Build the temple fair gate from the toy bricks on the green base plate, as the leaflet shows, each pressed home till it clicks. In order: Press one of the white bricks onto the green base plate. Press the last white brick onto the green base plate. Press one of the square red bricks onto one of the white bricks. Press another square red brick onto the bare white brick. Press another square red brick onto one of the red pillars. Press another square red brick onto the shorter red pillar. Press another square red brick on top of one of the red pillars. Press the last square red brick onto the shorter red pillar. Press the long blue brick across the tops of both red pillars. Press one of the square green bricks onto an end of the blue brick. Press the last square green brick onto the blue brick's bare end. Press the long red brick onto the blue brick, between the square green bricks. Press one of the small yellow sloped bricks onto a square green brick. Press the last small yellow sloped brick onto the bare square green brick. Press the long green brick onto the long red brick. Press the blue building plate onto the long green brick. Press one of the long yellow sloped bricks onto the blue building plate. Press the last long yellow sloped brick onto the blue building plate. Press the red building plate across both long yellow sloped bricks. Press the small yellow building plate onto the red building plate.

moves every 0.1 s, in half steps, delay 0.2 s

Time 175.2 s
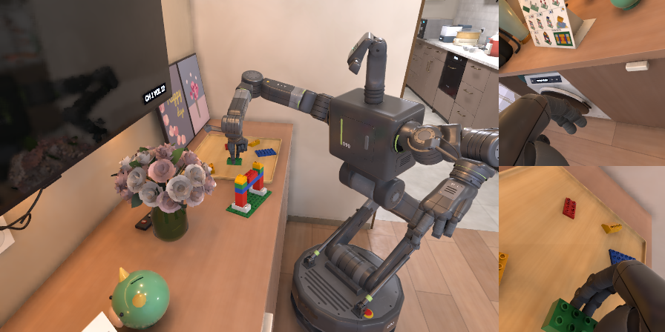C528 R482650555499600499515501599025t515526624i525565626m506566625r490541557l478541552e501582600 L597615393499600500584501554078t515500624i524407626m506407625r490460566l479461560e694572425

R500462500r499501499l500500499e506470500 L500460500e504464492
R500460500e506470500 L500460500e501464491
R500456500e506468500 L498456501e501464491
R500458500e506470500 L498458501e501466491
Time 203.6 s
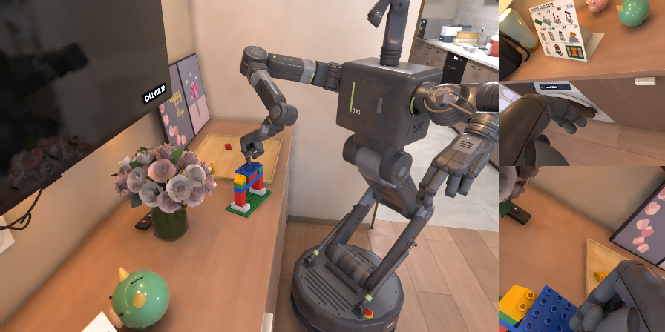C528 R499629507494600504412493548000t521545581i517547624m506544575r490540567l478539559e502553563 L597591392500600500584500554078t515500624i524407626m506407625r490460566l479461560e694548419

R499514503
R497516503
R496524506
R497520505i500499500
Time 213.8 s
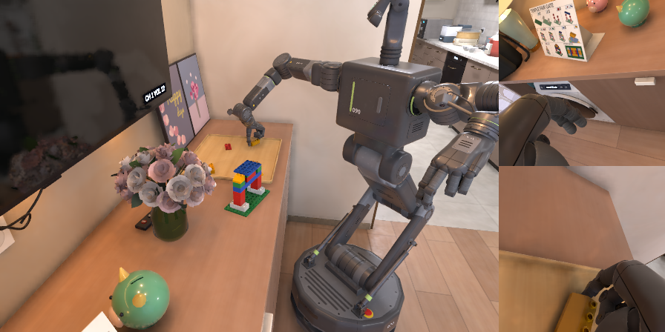C528 R505666637500600500566500575038t516511624i515584625m506544568r490542560l479540554e542571644 L597591393500600500584500554078t515500624i524407626m506407625r490460566l479461560e694548419

R492420427500496500500t501519498i501481498m500500499r500500499
R492436406500496500500
R491452391502496499500t501521497i501479497m500500499
R490460387502496499500t501522497i502478497r500501499
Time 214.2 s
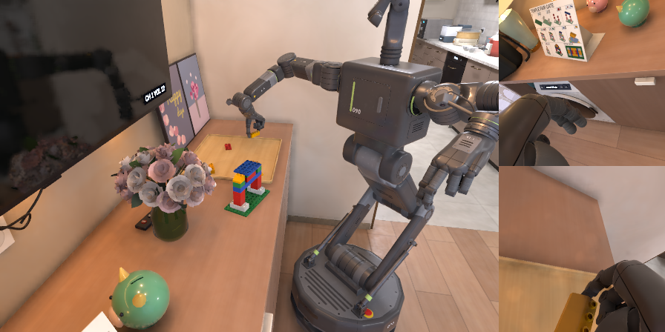C528 R504651628500600500564501576038t516511624i515584625m507544567r490541559l478541554e545571646 L597591393499600500584500554078t515500624i524407626m506407625r490460566l479461560e694548419

R489462386500496500500t501524496i502477497m500500499l500501499
R490464387497496499500
R492464387499496498500t501526496i502475497m500501499r499500499
R490464387499496498500t502527495i503474496m500501499
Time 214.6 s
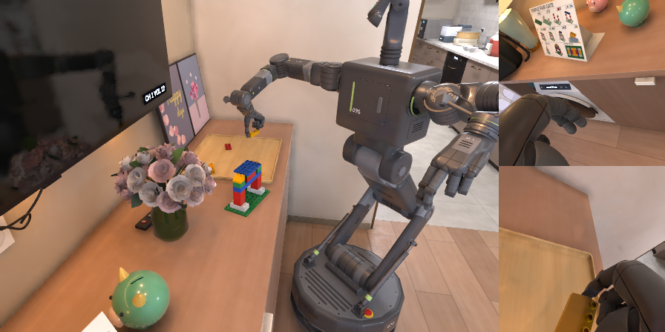C528 R502642607499600501562500578038t516511624i515584625m507544566r490542558l478541553e534570639 L597591392500600500584500554078t515500624i524407626m506407625r490460566l479461560e694548419

R489464386500494500500t502528495i503472495r500500499l501500499e432486428
R490464387e436482422
R490464387500496500500t502530494i502470494m500500499r500501499l500500499e437472412
R492464387499496498500e443458405 Le500506500
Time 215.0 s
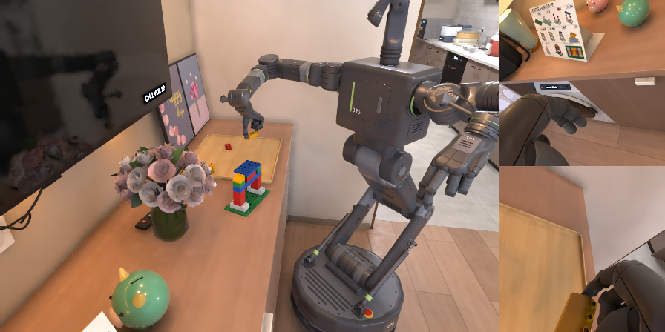C528 R500635584500600500560500580038t516512624i516584625m507545565r490542558l478541552e520569626 L597591392500600500584500554078t515500624i524407626m506407625r490460566l479461560e695548419

R490464389497494499500t503532493i503469494m500500498r500501499e451444398 Le500504500
R490466389498494501500e461446395
R490474387e466464393
R491480385500496500500e475466386
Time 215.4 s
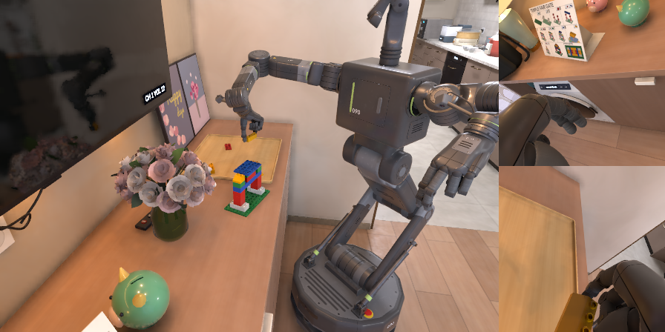C528 R498627561500600500557500582038t516512624i515584625m507545564r490543557l478541551e508560607 L597591392500600500584500554078t515500624i524407626m506407625r490460566l479461560e695548419

R491488385e482472384
R490496383498494501500e489482379
R491504385
R492510387498496501500
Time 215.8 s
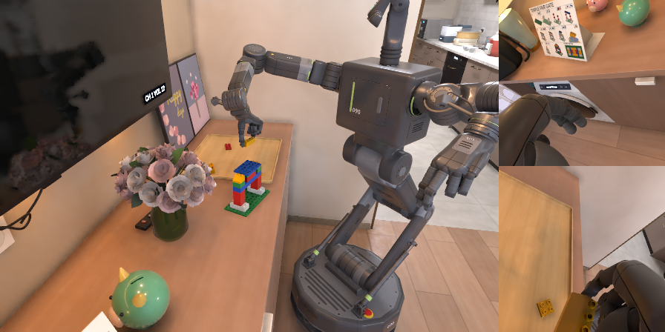C528 R497623537500600501555499584037t516512624i516584625m507545563r490543556l478541551e502553583 L597591392500600500584500554078t515500624i524407626m506407625r490460566l479461560e694548419

R493520403498496501500
R494530430
R496530461
R498516488
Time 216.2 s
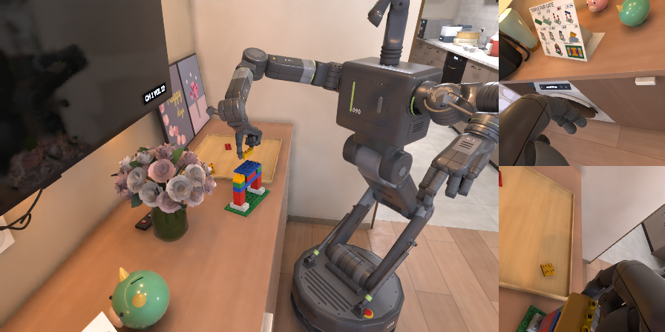C528 R495625514500600501552500585037t516512624i516584625m507545563r490543556l478541551e502555560 L597591392500600500584500554078t515500624i524407626m506407625r490460566l479461560e695548419

R498504501
hold
hold
hold
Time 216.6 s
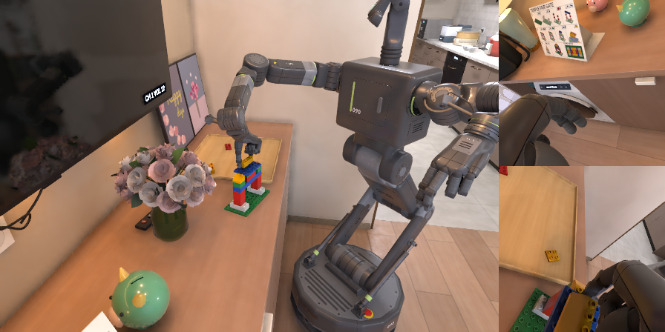C528 R494629509500600500552500586037t516512624i516584625m507545563r490543556l478541551e503558555 L596591392500600500584500554078t515500624i524407626m506407625r490460566l479461560e694548419

hold
R499498504
R501498508
hold
R501498504
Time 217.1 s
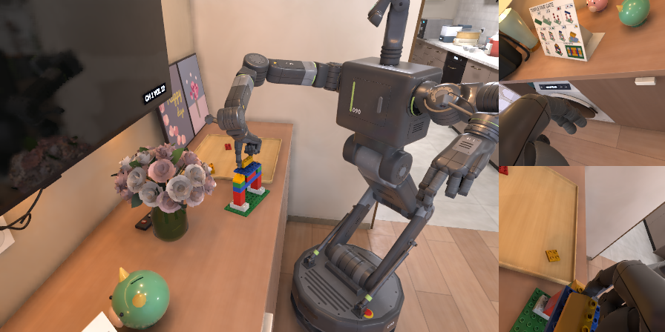C528 R494629509500600500552500586037t516512624i516584625m507545563r490543556l478541551e503558555 L597591392500600500584500554078t515500624i524407626m506407625r490460566l479461560e695548419

hold
hold
R496504501499496498500
R492510503499494496500
R495512504
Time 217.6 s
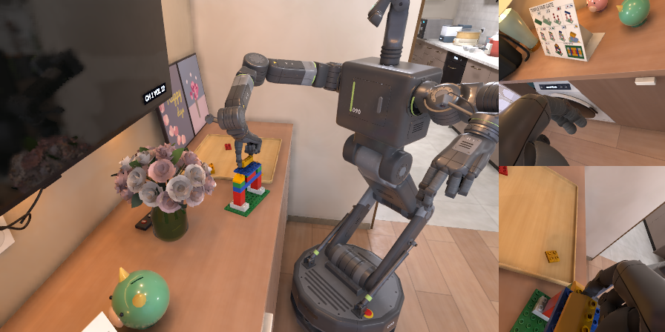C528 R495629509500600500552500586037t516512624i516584625m507545563r490543556l478541551e503558555 L597591392500600500584500554078t515500624i524407626m506407625r490460566l479461560e695548419

R497508503
R501502502
R503500501
R503500503
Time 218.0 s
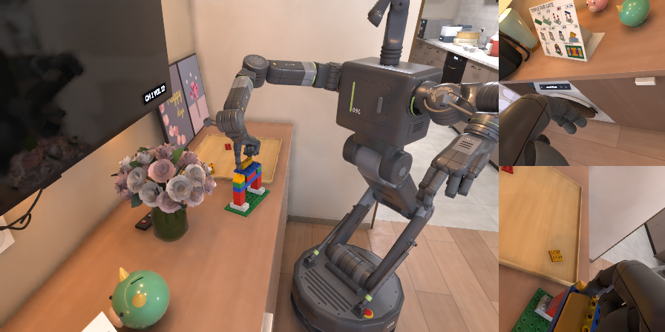C528 R494631510501600499549500587037t516512624i516584625m507545563r490543556l478541551e503559555 L596591392500600500584500554078t515500624i524407626m506407625r490460566l479461560e695548419

R500500506
R496500506
R495500504
R496500499
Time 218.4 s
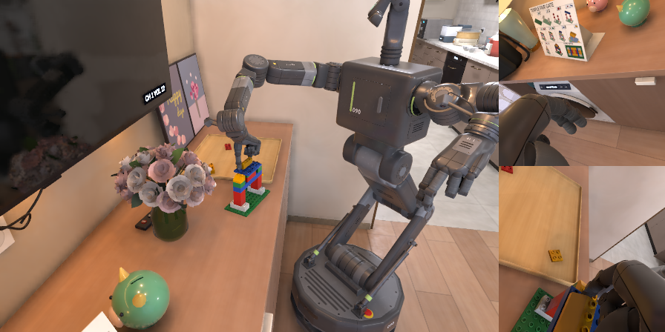C528 R494631510501600499549500587038t517512624i516584625m507545563r490543556l478541551e503559555 L597591392500600500584500554078t515500624i524407626m506407625r490460566l479461560e695548419

R499500498
R502502499
R503504501
hold
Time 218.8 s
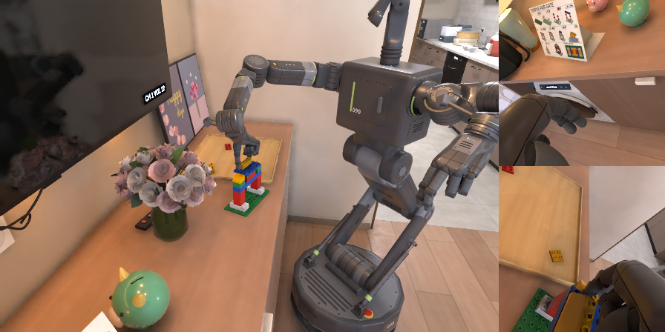C528 R493631510501600499550500587037t517512624i516584625m507545563r490543556l478541551e503559555 L597591392500600500584500554078t515500624i524407626m506407625r490460566l479461560e694548419

hold
R501514502
R503522501
R503522501
Rt501531494
hold
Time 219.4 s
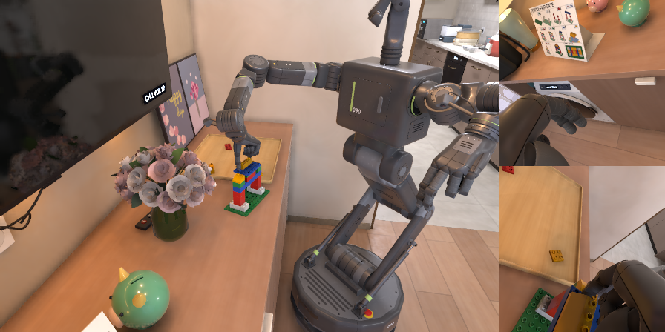C528 R494632510501600499549500587038t517512624i516584625m507545563r490543556l478541551e503560555 L597591392499600500584500554078t515500624i524407626m506407625r490460566l479461560e694548419

hold
R501526502
R501528502
R501530502
R500534500
hold
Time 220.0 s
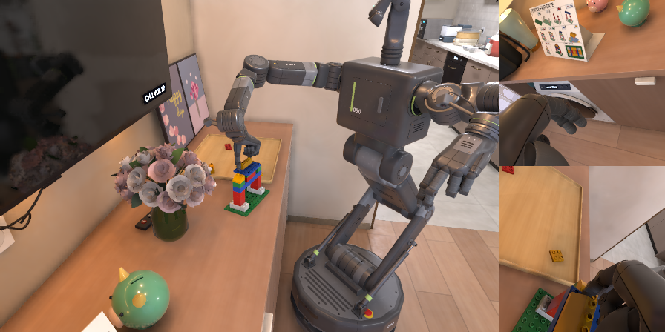C528 R494632510501600500549500587038t517511624i516584625m507545563r490543556l478541551e503560555 L597591392499600500584500554078t515500624i524407626m506407625r490460566l479461560e694548419

hold
R501518502t500523496i501476496
R500504500t500508500i500492500
R500500500t500501500i500500499
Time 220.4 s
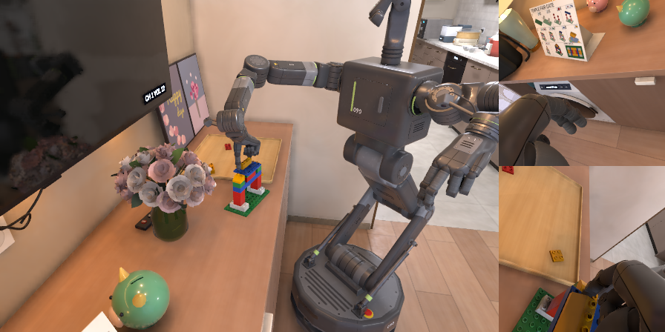C528 R494632510501600500549500587038t517512624i516584625m507545563r490543556l478541551e503560555 L597591392499600500584500554078t515500624i524407626m506407625r490460566l479461560e694548419

Rt500501500i500499500
R501498502i500498500
R501494502
R499490503
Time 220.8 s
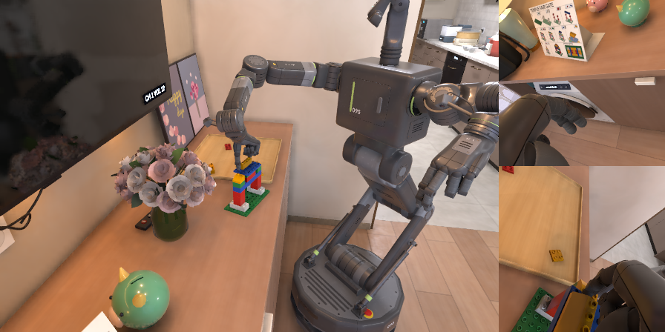C528 R494631509501600499549500587040t517510624i516586625m507545563r490543556l478541551e503560555 L596591392500600500584500554078t515500624i524407626m506407625r490460566l479461560e694548419

R499490503
R499494503t500503500i500496500
Ri501496500
Rt499500500i500497500m500499511r500497509l501498508
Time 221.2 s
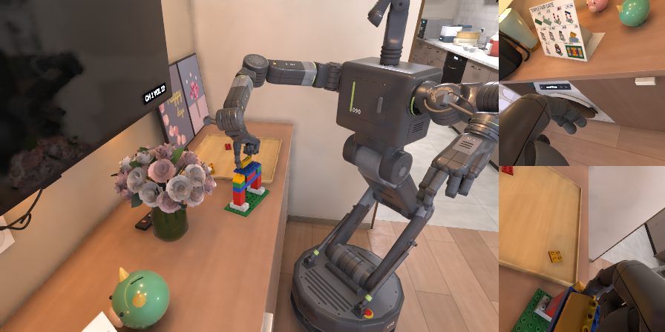C528 R493630509501600499549500587040t517510624i516586625m507545563r490543556l478541551e503559555 L597591392500600500584500554078t515500624i524407626m506407625r490460566l479461560e695548419

R501498502t499514499i500485499m500499509r500497507l501498506
Rt501528496i502472495m500500504r500499503l501499502
Rt502533494i502469494m500500497r500500497
Rl501501498
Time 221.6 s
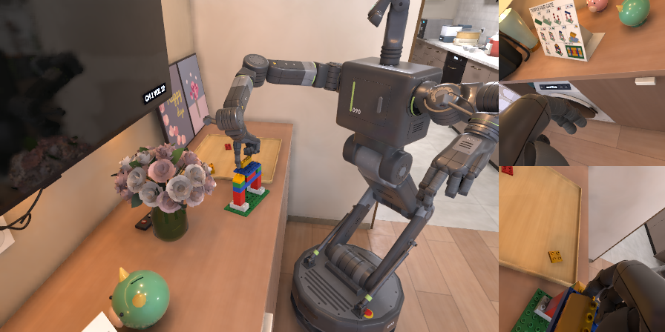C528 R493630509501600499549500587039t516510624i515584625m507544571r490540563l479539557e503559555 L597591392500600500584500554078t515500624i524407626m506407625r490460566l479461560e695548419

Rm500500497r500500497l500501498
Rt503532494i504470494m500500497r500501497l500501498
Rm500500497l500500498
Rm500500497r500501498l500501498
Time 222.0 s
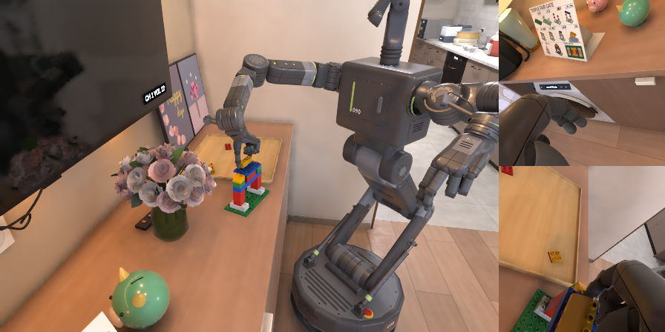C528 R493630509501600499549500587037t516511624i514583625m507544567r490541559l479540554e503559555 L597591392500600500584500554078t515500624i524407626m506407625r490460566l479461560e695548419

hold
R499502504
R499506504496498501500m500501499r499501499l500501499
R500508506
R499506504
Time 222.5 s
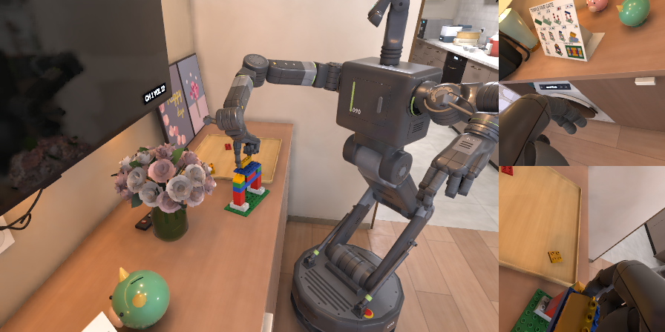C528 R493630510501600499549500587038t516511624i516583625m507544563r490542557l478542552e503559555 L597591392500600500584500554078t515500624i524407626m506407625r490460566l479461560e694548419

R501504502
R504502499
R504500501
R502500506
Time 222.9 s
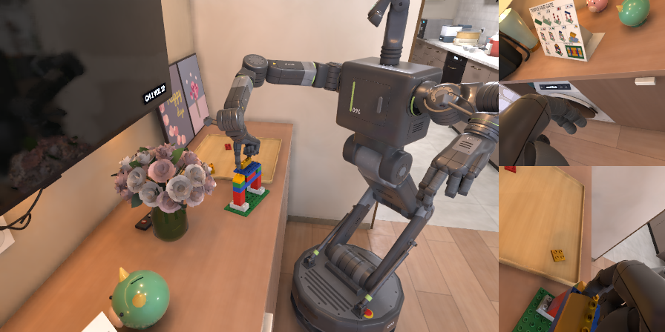C528 R493631510501600498549502587038t516511624i516583625m507545563r490542556l478542551e502559556 L597591392500600500584500554078t515500624i524407626m506407625r490460566l479461560e694548419

R498500507
R493502504
R494502502501500502500
R497502499
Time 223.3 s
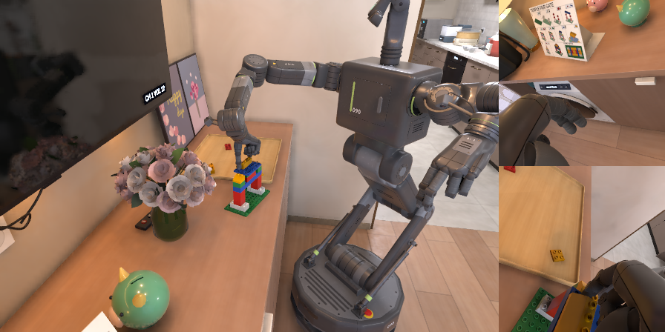C528 R494631510501600498549501587038t516511624i516583625m507545563r490542556l478542551e502559557 L597591392500600500584500554078t515500624i524407626m506407625r490460566l479461560e695548419

R499502498
R500504500
hold
R501504502
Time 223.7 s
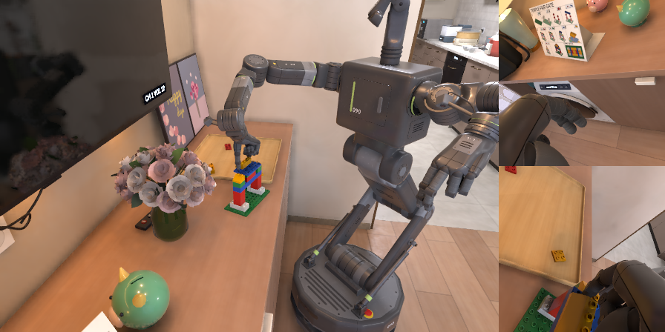C528 R493632510500600498549501587038t516511624i516583625m507545563r490542556l478542551e503559556 L597591392500600500584500554078t515500624i524407626m506407625r490460566l479461560e695548419

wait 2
R500502500t501517498i500484498
R500500500t500499500i500499500
Ri500501501
Rt500498500i501501501
Rt500498500i501501501
R501498502i500501501
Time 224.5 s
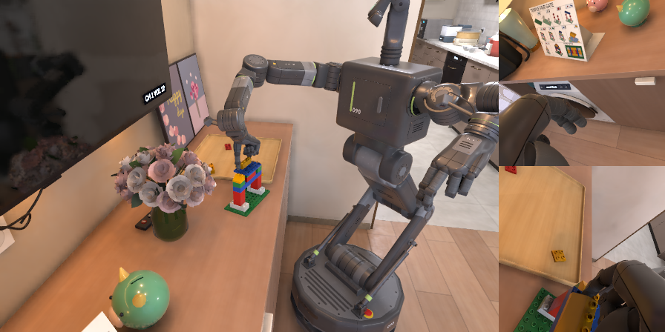C528 R493631510500600498549501587041t516509624i516585625m507545563r490542556l478542551e503559556 L597591392500600500584500554078t515500624i524407626m506407625r490460566l479461560e694548419

R501494502i500501501
R499488503i500502501
Rt499498501i499503500m500499503r500499502l500499502
Rt499495500i499504499m500499507r501497503l500499503
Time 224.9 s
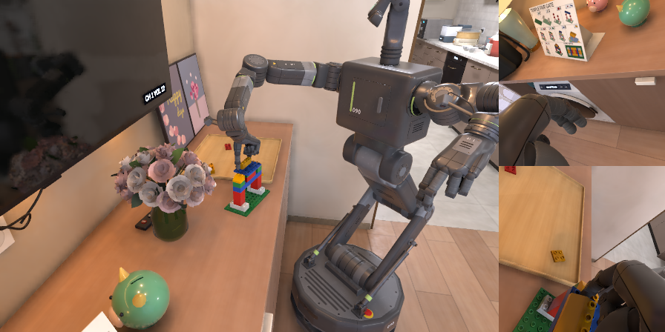C528 R493631510500600498549501587043t517507624i516587627m507545563r490542556l478542551e503559556 L597591392500600500584500554078t515500624i524407626m506407625r490460566l479461560e695548419

Rt499495500i499504499m500498507r500499506l501498505
Rt499496499i499504499m500500506r500499504l500499503
Rt500497500m500500505r500500503l501498504
Rt500502498i500497497r500500504l501499504
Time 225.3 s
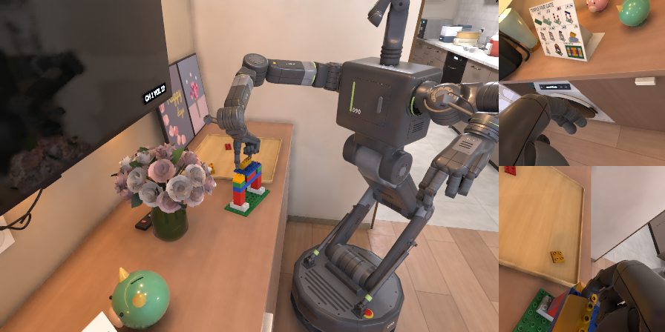C528 R493630510500600498549501587049t516503625i515591626m507543570r490540561l478540555e503558556 L597591392500600500584500554078t515500624i524407626m506407625r490460566l479461560e695548419

Rt500505496i500496498r500500504
Rt499505495i500494493
Rt499504493i500495492
Rt500504493i500496492
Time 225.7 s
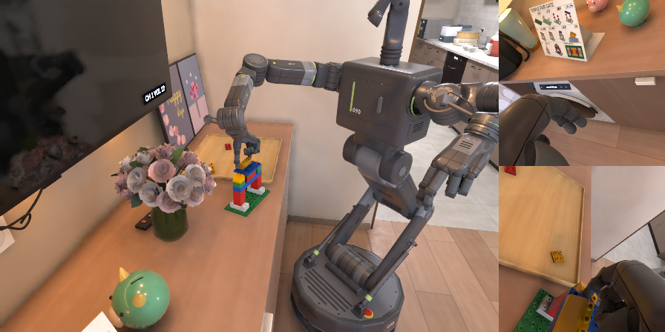C528 R493630510500600498549501587045t515506622i515589623m507543574r490540566l479539560e503558556 L597591392500600500584500554078t515500624i524407626m506407625r490460566l479461560e695548419

Rt500506491i500496493
Rt501506491i501495492
Rt501505494i501496495
Rt500509500i501490501m500500499r500500499l500500499
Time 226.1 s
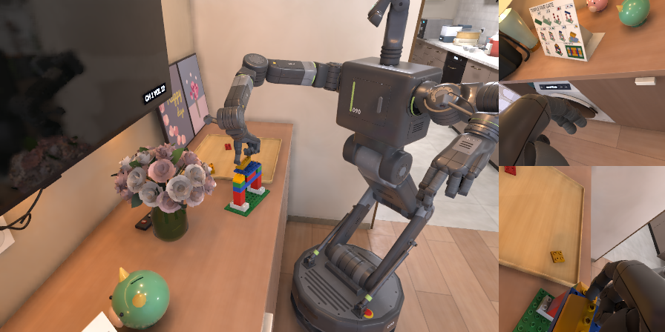C528 R493630510500600498549501587037t515511612i515583613m507543574r490540566l479539560e503558556 L597591392500600500584500554078t515500624i524407626m506407625r490460566l479461560e695548419

Rt500516500i502481500m500500497r500500497l500500497
Rt500524497i503474496
Rt502526494m500500497r500500497l501500497
Rt502527492i503477493m500500497r500500497l501501498
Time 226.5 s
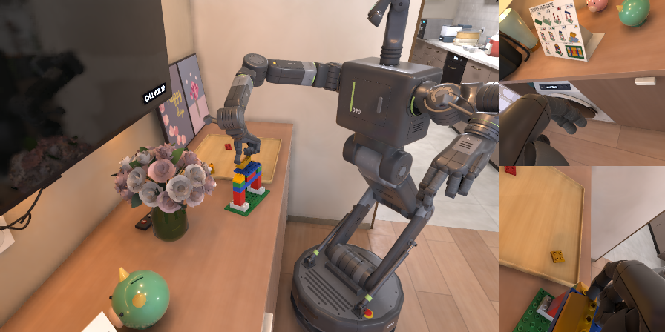C528 R493630510500600498549501587036t515511612i515581613m507543572r490540564l479539558e503558556 L597591392500600500584500554078t515500624i524407626m506407625r490460566l479461560e695548419

Rm500500497l501501498
R501496502m500500497r500500497l500500498
R501494502
R501492502m500500497r500501497l500500498
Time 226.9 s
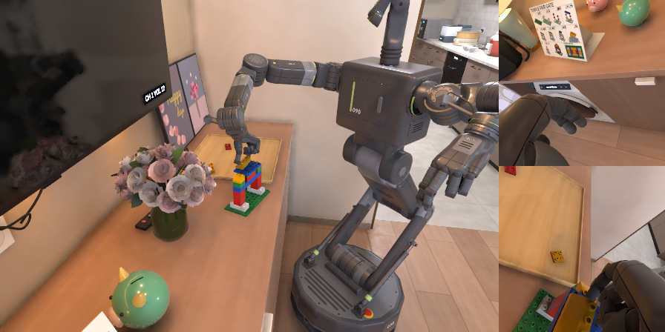C528 R493630510500600498549501587036t515511612i515580613m507543568r490540561l479540555e503558556 L597591392500600500584500554078t515500624i524407626m506407625r490460566l479461560e695548419

hold
hold
Rm500501498r500501498l500501498
hold
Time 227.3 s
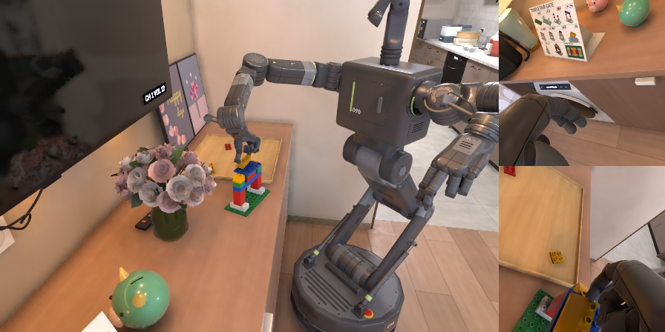C528 R493629510500600498549501587036t515511613i515580613m507544564r490541557l479540552e503558556 L597591392500600500584500554078t515500624i524407626m506407625r490460566l479461560e695548419

R499500503498500501500
R502502506492502501500m500501499r499502499l500501499
R503502508486504503500
R503504509482506504500
R503504508483506506500
R502502506489506504500e498492526
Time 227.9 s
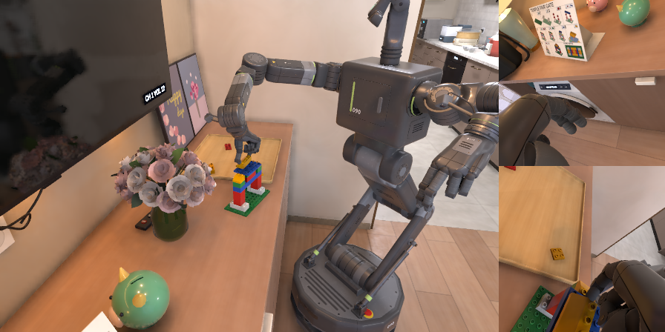C528 R494630510499600493550506587036t515511613i515580613m507545563r490543556l478542551e502558560 L597591392500600500584500554078t515500624i524407626m506407625r490460566l479461560e694548419

hold
hold
hold
hold
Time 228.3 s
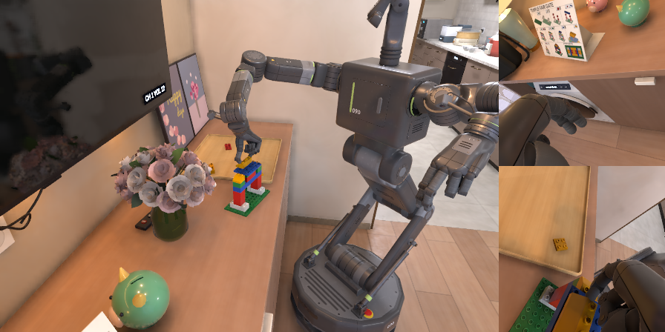C528 R494630511496599485552515584036t515511613i515580613m507545563r490543556l478542551e501557565 L597591392500600500584500554078t515500624i524407626m506407625r490460566l479461560e694548419

R499500503
R501502502497498499500
R500502500
R500504500
R499504503
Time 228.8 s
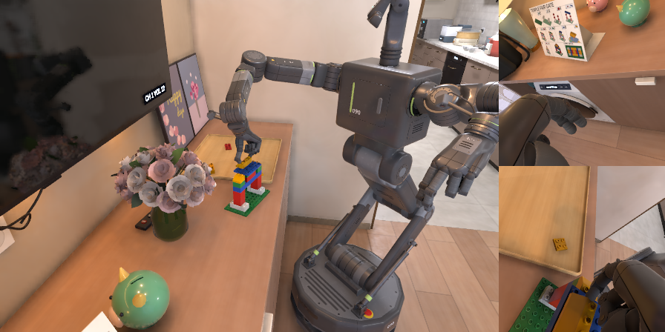C528 R494630511496599485552515584036t515511613i515580613m507545563r490543556l478542551e501557565 L597591392500600500584500554078t515500624i524407626m506407625r490460566l479461560e694548419

R501504502
R499504503
hold
hold
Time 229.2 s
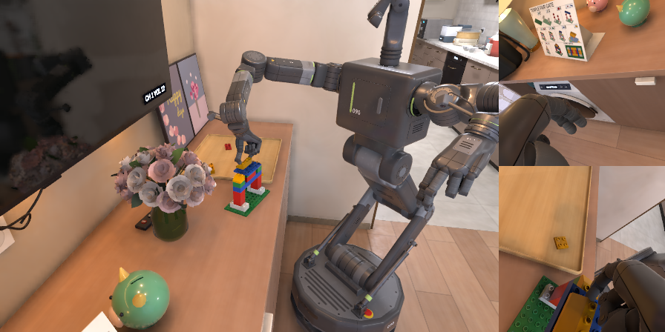C528 R494631510496599484552515584036t515511613i515580612m507545563r490543556l478542551e501557565 L597591392500600500584500554078t515500624i524407626m506407625r490460566l479461560e694548419

R499500503
R499498503
R499498504
hold
hold
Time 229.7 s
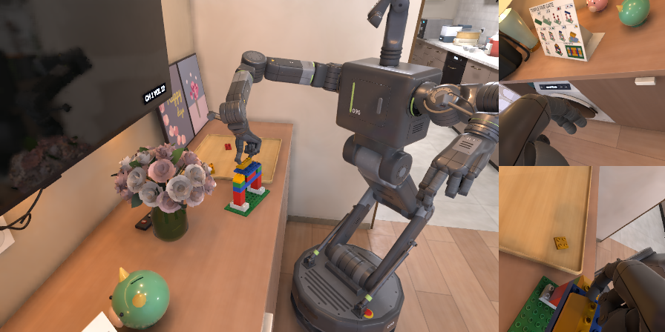C528 R494631510497599484552515584036t515511613i515580613m507545563r490543556l478542551e501557565 L597591392500600500584500554078t515500624i524407626m506407625r490460566l479461560e694548419

R501500502
R501502502
R499504503
hold
hold
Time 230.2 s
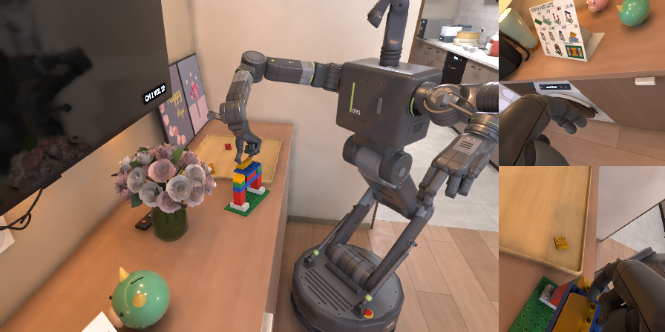C528 R494631511497599484552515584036t516511613i515580613m507545563r490543556l478542551e501557565 L597591392500600500584500554078t515500624i524407626m506407625r490460566l479461560e694548419

R499512503
R501520502
R501520502
hold
hold
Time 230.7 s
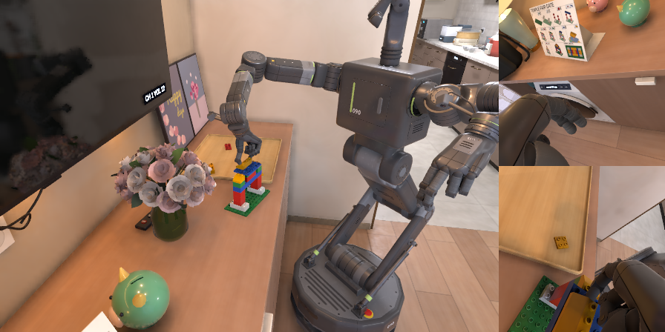C528 R494632510496599484552516584036t515511613i515580612m507545563r490543556l478542551e501558565 L597591392499600500584500554078t515500624i524407626m506407625r490460566l479461560e694548419

R499522503
R499526503
R499530503
R499532503
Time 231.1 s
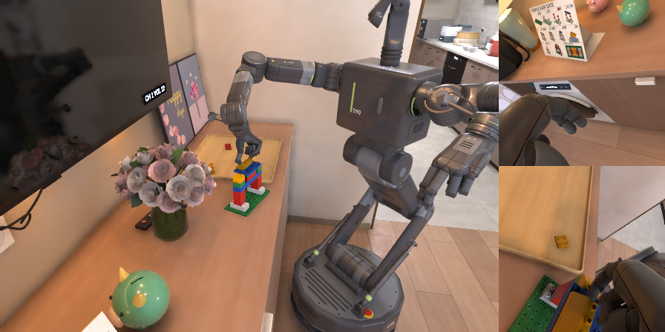C528 R494632510496599484552516584036t516511612i515581612m507545563r490543556l478542551e501558565 L597591392499600500584500554078t515500624i524407626m506407625r490460566l479461560e694548419

R499532503
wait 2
R501516502t500514498i501488499
R500504500t500500501i500500501
R500502500t500499502i500501502
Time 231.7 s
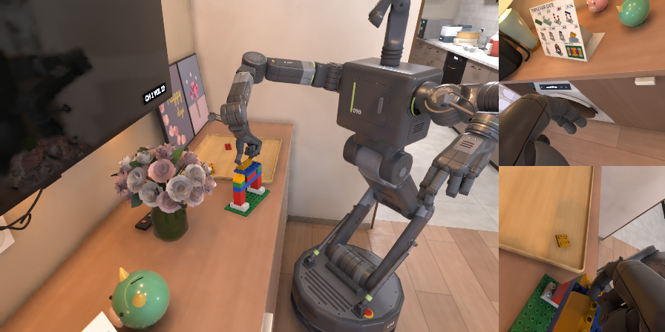C528 R494633510496598483552517584037t516511612i515581611m507545563r490543556l478542551e501558565 L597591392499600500584500554078t515500624i524407626m506407625r490460566l479461560e694548419

R499502498t500498503i500502503
R500500500t500498504i500502504
R498494501t499498505i500502505
R496472506t500494509i501507511m500499504r500498504l500499503
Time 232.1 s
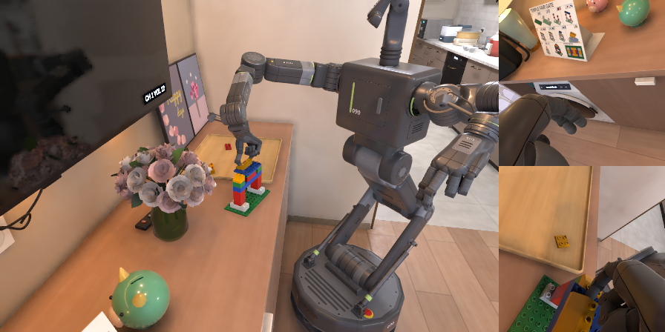C528 R494632510497599484552515584040t516509614i515583614m507545563r490543556l478542551e501558565 L597591392500600500584500554078t515500624i524407626m506407625r490460566l479461560e694548419

R490450514502496499500t501493508i501506510m500498507
R475440538504486501500t499495505i500504505m500498507r500498507l501498506
R455442561504476501500t500501500i500497498m500500506l501499503
R441462581506472498500t499504498m500500505r500500504l500500503e504474549
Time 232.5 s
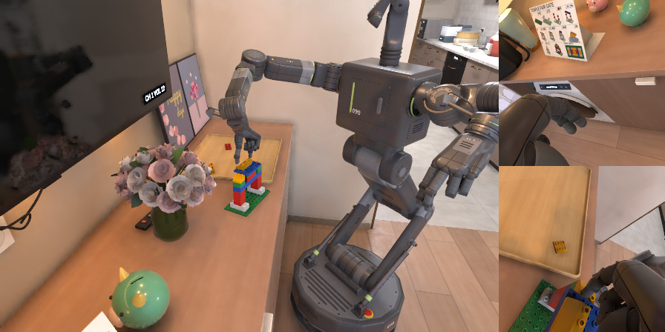C528 R493626512497599485550514585051t516502624i515591626m507543568r490541559l478541553e501556566 L597591392500600500584500554078t515500624i524407626m506407625r490460566l479461560e694548419

R436486591506470498500t499503498i500499498r500500502l500500502
R434510592506470500500r500500502
R433524590507470502500r500500502
R436536585507470502500l501500501
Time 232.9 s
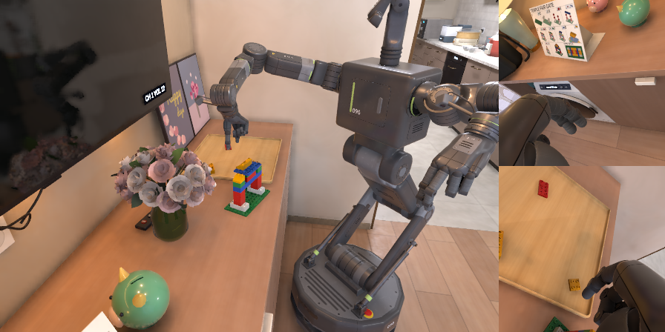C528 R481620528500599488532511594046t515505623i515588623m507543574r490541564l478540558e502551576 L597591392500600500584500554078t515500624i524407626m506407625r490460566l479461560e694548419

R439548584507470502500
R441556581507470502500
R440560579505470503500l500499501e503520533
R441564577506470504500
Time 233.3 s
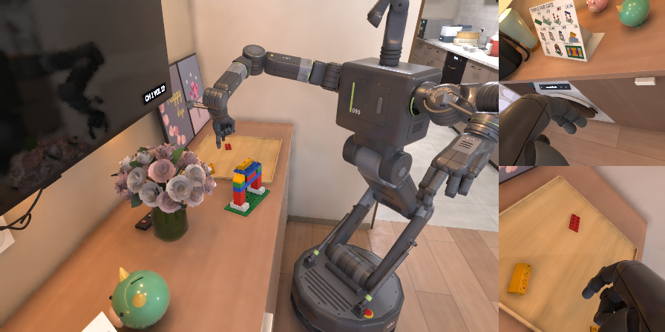C528 R468628545502600493512507599046t515505622i515589623m507543574r490541566l479540559e502554586 L597591392500600500584500554078t515500624i524407626m506407625r490460566l479461560e694548419

R448570572506470504500
R458584558506470504500
R468592542506472504500e500550513
R482586523503478503500e499550504
